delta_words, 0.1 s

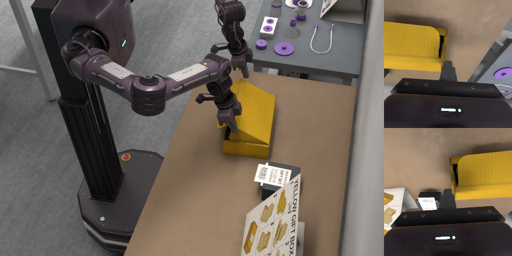R 74 1296 1149, 23 97 -8, 22 3 98, 0. L 134 1296 1427, 25 97 -3, 20 -2 98, 0. Base. Camera 1456, -4 74 67, 100 6 0

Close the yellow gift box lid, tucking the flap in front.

R left 4 down 9 away 8 tipright 1 open 1 L left 7 down 9 near 5 tipright 1 B500500500
